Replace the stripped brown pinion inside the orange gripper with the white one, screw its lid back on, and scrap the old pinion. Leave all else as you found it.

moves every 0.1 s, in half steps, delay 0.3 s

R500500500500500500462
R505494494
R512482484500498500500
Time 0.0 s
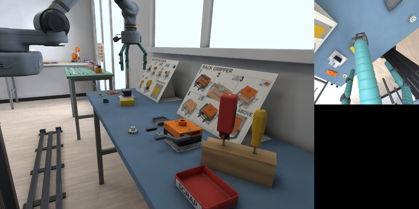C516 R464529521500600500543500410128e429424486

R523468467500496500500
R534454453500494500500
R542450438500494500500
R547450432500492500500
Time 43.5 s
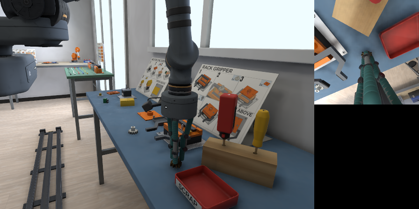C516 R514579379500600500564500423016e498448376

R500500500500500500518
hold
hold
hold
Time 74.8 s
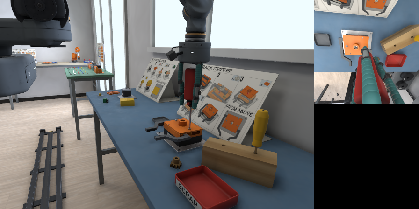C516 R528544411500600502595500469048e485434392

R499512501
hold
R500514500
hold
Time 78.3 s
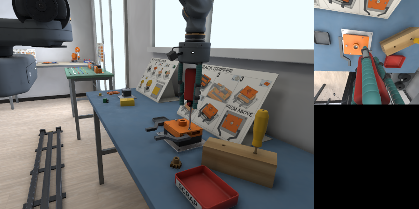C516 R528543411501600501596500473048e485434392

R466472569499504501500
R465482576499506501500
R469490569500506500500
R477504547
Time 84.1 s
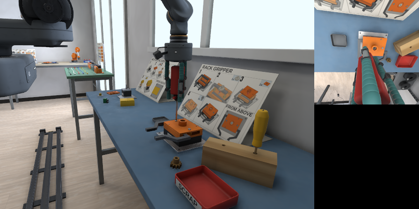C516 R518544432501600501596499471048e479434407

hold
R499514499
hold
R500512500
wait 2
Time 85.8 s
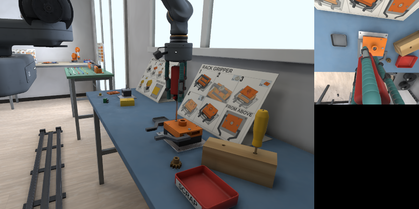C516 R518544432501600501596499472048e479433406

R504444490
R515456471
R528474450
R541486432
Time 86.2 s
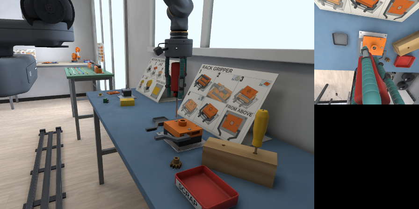C516 R518538432501600501596499474048e476429404

R547490419
R547492414
R547494414
R547494414
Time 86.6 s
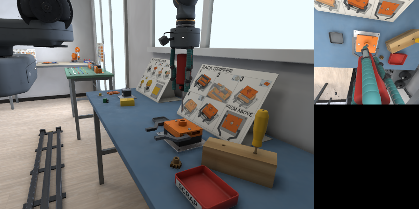C516 R525532420501600501596499474048e480429395

R549494415
R549494415
R549494415
R543496424
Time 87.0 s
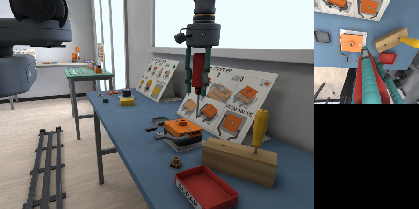C516 R536531401501600502596500474048e485431383

R537502434
R526512456
R513518477
R505512491
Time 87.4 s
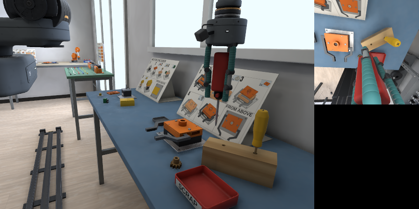C516 R546531383501600502596500474048e491436373

hold
hold
hold
hold
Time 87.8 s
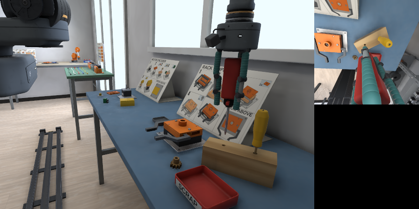C516 R548534378501600501596499474048e493439371

R500512503
R500528503
R500536503
R499534501
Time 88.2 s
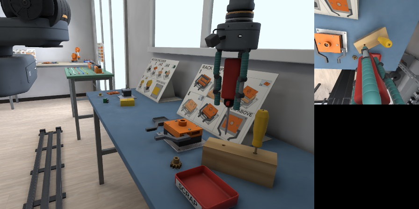C516 R548535378501600501596499474048e493439371

R497532500
R499530499
R500536500
R500546500
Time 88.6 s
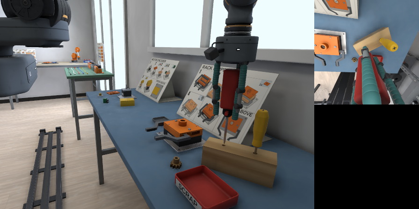C516 R548543379501600501596500474048e495442372

R500546500
R500540500
R500530500
R500520500
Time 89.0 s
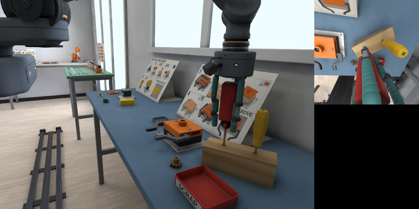C516 R548553379501600501596500474048e498447372

R500508500
hold
hold
hold
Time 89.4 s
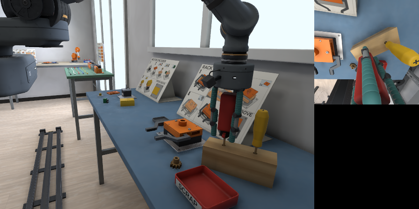C516 R548558379501600501596499474048e500450372

R499498501500500500537
hold
hold
hold
hold
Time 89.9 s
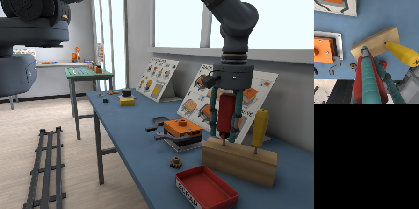C516 R548558379501600501596499474057e499450373

hold
hold
hold
hold
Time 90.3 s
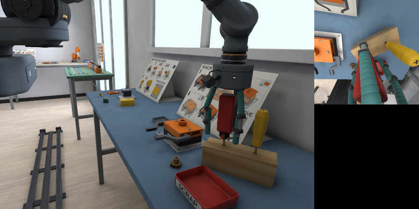C516 R548558379501600501596499474085e499450372

hold
R500482500
R500460500
R499436499
R499416499499500501500
R500400500
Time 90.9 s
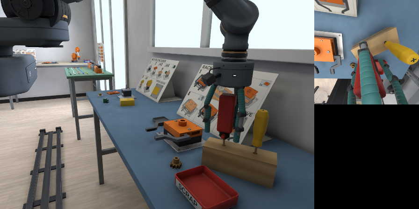C516 R548554379501600501596499473085e498448372

R501396501
R500404500
R496420499
R479444500499502501500
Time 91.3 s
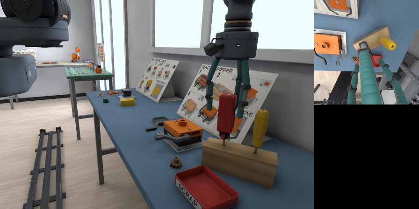C516 R548533379501600501596499473085e493438372

R455470500499504501460
R426492502499504501460
R408508501500506503460
R405532502500508503460
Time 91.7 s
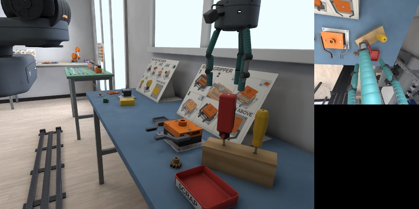C516 R544520379501600500596499472085e486430372

R415556500500506503460
R435580501500504503468
R456594501
R465600501499502501500
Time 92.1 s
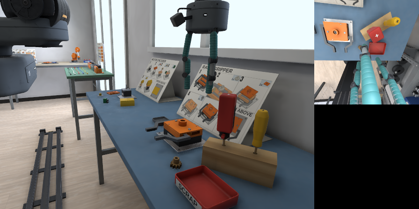C516 R526525379501600500595499468060e477422371

R469594499499502501500
R476580500500502500500
R484568500
R493562499
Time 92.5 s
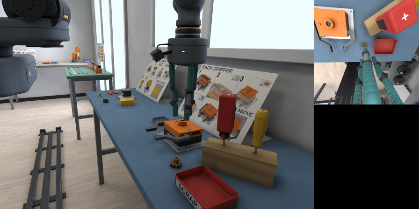C516 R516548379500600500594500466032e482426374

R499560501
R501550501
R500538500
R499520499
